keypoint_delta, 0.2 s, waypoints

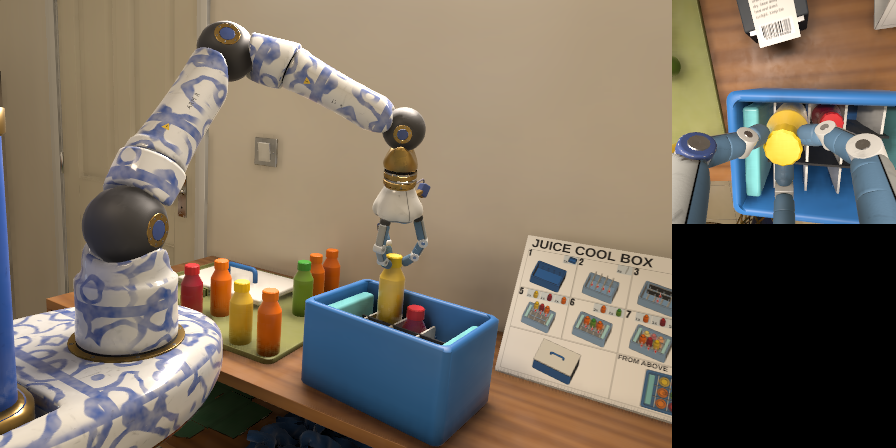R 128 259 967, 4 97 22, 37 19 -91, 28, tips 0 -23 145, 19 11 145, -18 11 144. Base. Camera 493, 1 20 98, 100 -6 0

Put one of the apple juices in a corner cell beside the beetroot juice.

R500518500505502487495497513t500522489i472483480m529484481 B500500500
